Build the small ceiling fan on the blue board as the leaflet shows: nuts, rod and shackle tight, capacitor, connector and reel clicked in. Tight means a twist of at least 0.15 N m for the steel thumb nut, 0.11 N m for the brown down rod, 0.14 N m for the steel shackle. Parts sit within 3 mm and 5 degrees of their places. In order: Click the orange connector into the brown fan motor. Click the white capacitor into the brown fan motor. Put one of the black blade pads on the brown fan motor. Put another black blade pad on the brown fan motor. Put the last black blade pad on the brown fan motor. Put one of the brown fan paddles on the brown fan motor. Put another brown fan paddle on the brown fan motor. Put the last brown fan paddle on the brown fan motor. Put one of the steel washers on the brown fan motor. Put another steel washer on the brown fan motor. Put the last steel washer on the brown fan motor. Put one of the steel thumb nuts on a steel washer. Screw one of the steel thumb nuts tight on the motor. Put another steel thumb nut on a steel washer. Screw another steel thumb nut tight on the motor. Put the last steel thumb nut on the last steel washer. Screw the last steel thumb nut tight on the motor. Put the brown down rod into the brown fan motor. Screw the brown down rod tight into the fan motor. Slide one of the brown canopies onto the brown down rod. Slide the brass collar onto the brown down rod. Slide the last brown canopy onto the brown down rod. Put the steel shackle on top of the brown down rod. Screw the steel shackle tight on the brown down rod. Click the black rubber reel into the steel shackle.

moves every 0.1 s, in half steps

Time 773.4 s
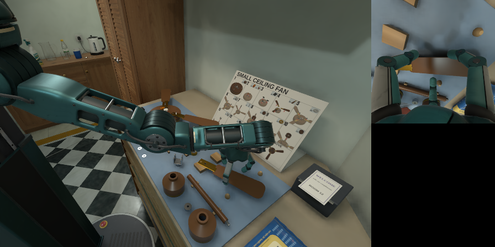C536 R543633358503600506548504412079t500457653i537521653m450529653e484571338

R500522498502500498500
R498514498
R498508498
hold
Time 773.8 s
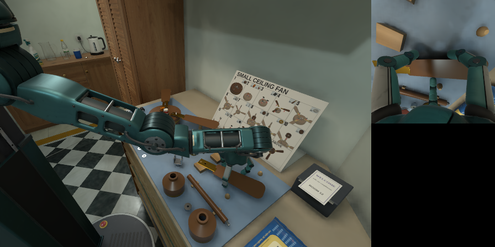C536 R543635357504600507548504412079t500457653i537521653m450529653e483572338

R500500498
hold
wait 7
Rm507496500
hold
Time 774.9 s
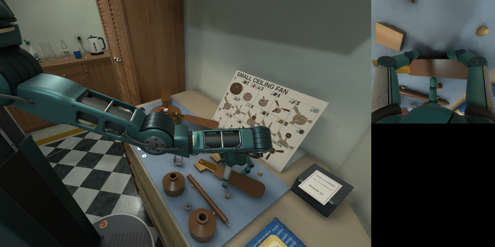C536 R543635357504600507548504413079t500457653i537521653m450529653e483572338

Rm507496500
Rm505497500
hold
Rm505497499
Rm506497499
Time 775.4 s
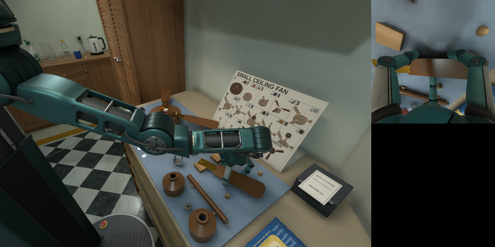C536 R543635357504600507548504413073t500457653i537521653m458524653e483572338

Rt500501500m506496499
Rm507496499
Rt500502500
Rt500502499
Ri498499499
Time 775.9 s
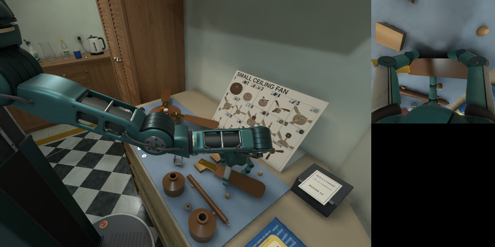C536 R543635357504600507548504413072t500458652i537522653m459524652e483572338

Rt500502499
R500498500
hold
R500496500
R500496500
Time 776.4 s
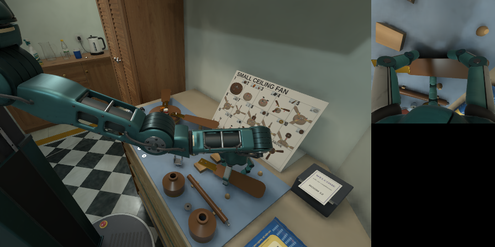C536 R543635357504600507548504413071t500458652i537521652m459524652e483572338

R500496500
hold
hold
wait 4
R500494500
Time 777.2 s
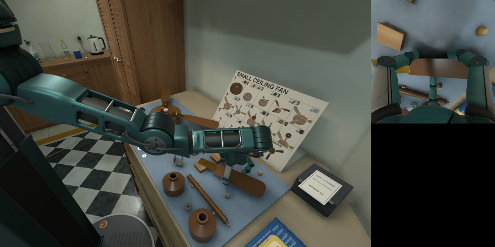C536 R543635357504600507548504413071t500458652i537521652m459524652e483572338

R500490500
R498482500
R498474500
R500472500
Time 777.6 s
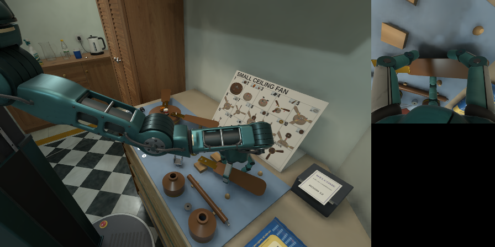C536 R543632357504600507548504413071t500458652i537521652m459524652e483573338

R500478500498500502500
R500488500
hold
hold
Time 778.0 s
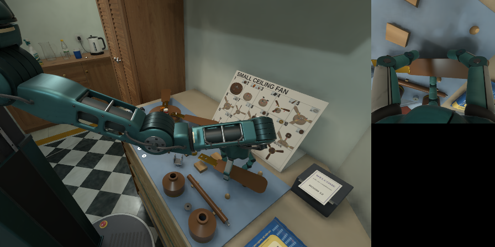C536 R543628357503600506548504412071t500458652i537521652m459524652e483572338

R500498500
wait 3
R500496500
R500486500e498492500
R500474500e498478500
R498460500e498468500
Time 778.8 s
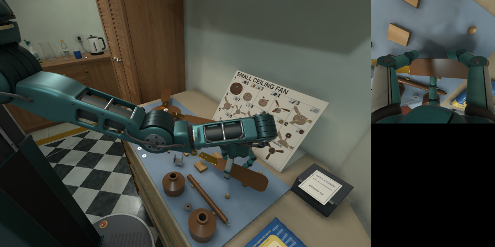C536 R543625357503600506548504412071t500458652i537521652m459524652e484570338

R498452500e498464500
R500456500e498462500
R500464500e500462500
R500464500e498462500
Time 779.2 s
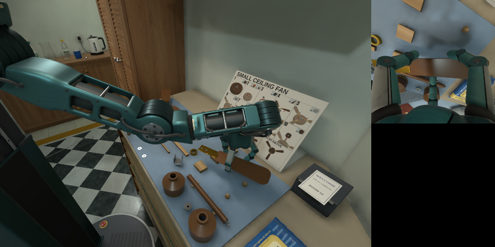C536 R543616357503600506548504412071t500458652i537521652m459524652e484562338

R500464500e498462500
R500460500e498462500
R500462500e500464500
R500464500e500466500
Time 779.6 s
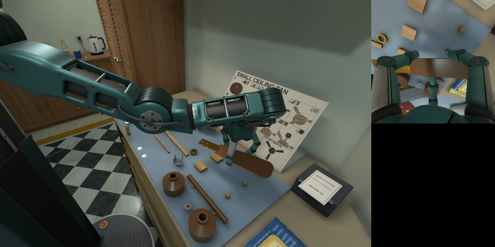C536 R543609357504600506548504412071t500458652i537521652m459524652e484554338

R500466500e498466498
R500464500e498464498
R500464500e498464498
R500464500e498464500
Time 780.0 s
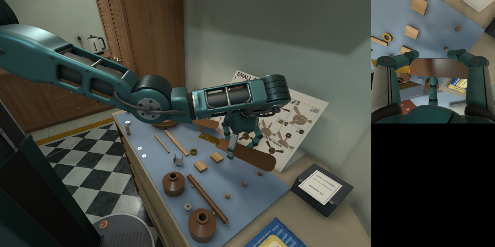C536 R543602357503600506548504412071t500458652i537521652m459524652e484546338

R500466500e498464500
R500466500e498464500
R500472500e498464498
R500482500e498474498
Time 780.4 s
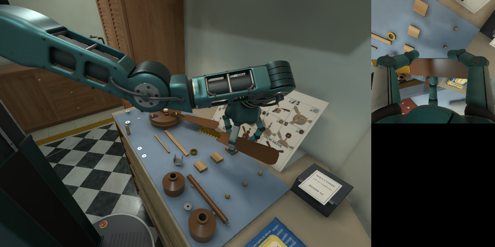C536 R543594357504600506548504412071t500458652i537521652m459524652e484539338

Re498486498
hold
R500500500
hold
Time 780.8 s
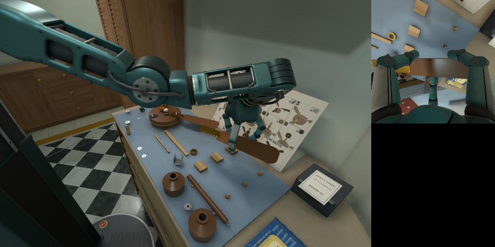C536 R543594357503600506548504412071t500458652i537521652m459524652e484537338

hold
R499502504497496496500
R496508515495490493500
R492520531490478487500
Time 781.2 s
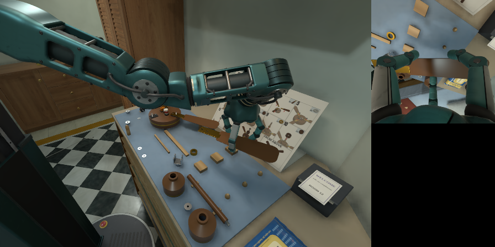C536 R543595358506600505551501414071t500458652i537521652m459524652e483539339

R492530546483464480500
R488540558482452470500
R485544565483442462500
R481542563484436460500
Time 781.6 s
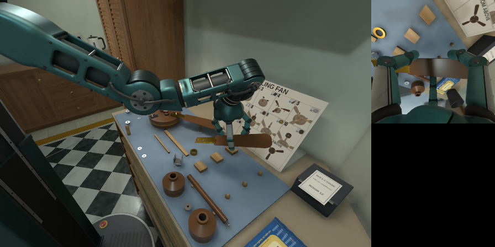C536 R541603370526597498574479437071t500458652i537521652m459524652e474549349

R476536560486432462500
R468530559489428465500
R462524558489426467500
R454518559488424471500
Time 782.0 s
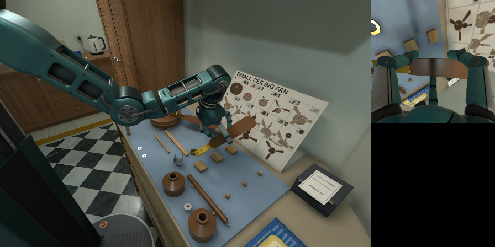C536 R536609383549586510587453484071t500458652i537521652m459524652e460562354

R448516560484424474500
R442514561485424478500
R436512560483424482500
R431510558482424484500
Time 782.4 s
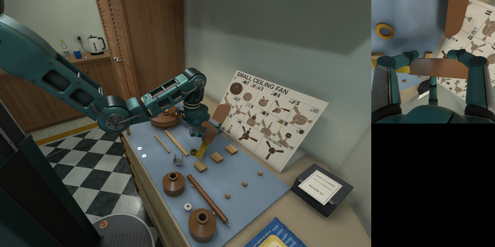C536 R524612396552580530572440536071t500458652i537521652m459524652e448570357

R427512557480424487500
R423512553479424491500
R418512550479424493500
R416512546477426493500
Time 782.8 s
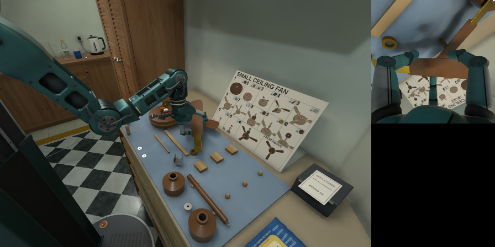C536 R507615408537582543534445576071t500458652i537521652m459524652e439573360

R413510541475426493500
R410510535473426496500
R409510531473424496500
R413508525473424496500
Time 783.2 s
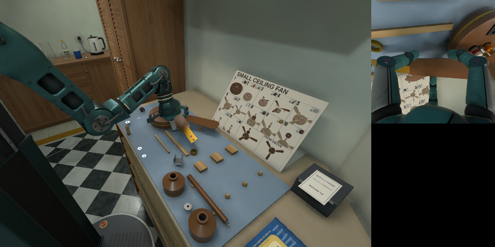C536 R487617416517590541484461591071t500458652i537521652m459524652e431575362

R414504522471426496500
R414502518471426494500
R413502516471424494500
R415500514471422492500
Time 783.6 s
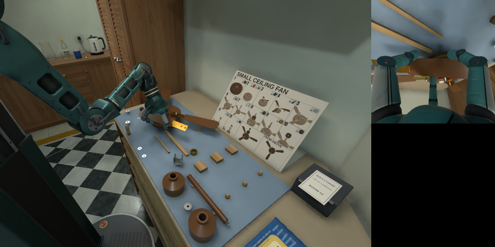C536 R468618420502597525435482574071t500458652i537521652m459524652e423577363

R415498514471422492500
R415498512473424492500
R415498512473424494500
R419498513477428495500
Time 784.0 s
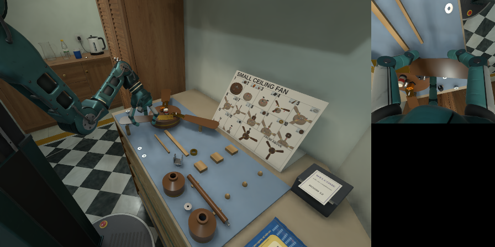C536 R450618422499600504404498529071t500458652i537521652m459524652e416578364

R427498514481434495500
R443500512485450496500
R461500510492468499500
R478500505496482501500
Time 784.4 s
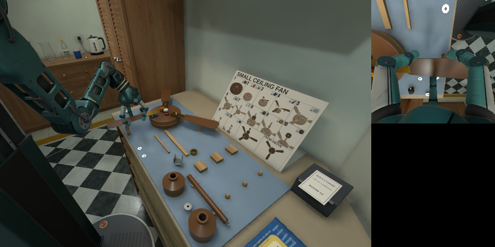C536 R438618424503600492400503491071t500458652i537521652m459524652e411578364

hold
hold
hold
hold
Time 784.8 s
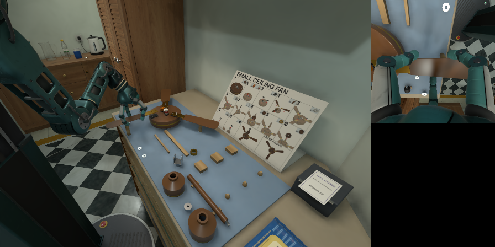C536 R437618425503600492401502488071t500458652i537521652m459524652e411578364

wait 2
R500502500
R500506502
R500510502
R500510500
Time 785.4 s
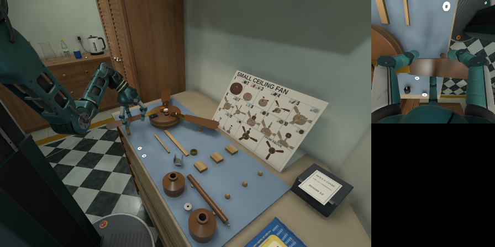C536 R437619425503600492401502488071t500458652i537521652m459524652e411578364

R500508500
R500504500
hold
R500500500
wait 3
R500502500
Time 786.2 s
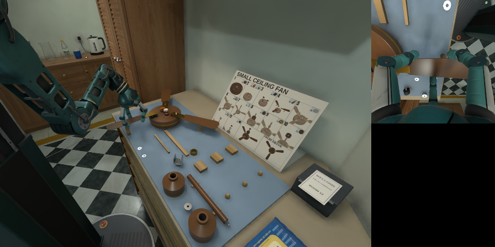C536 R437621425503600492401502488071t500458652i537521652m459524652e411578363

R500506500
R500510500
R500512500
R500510500
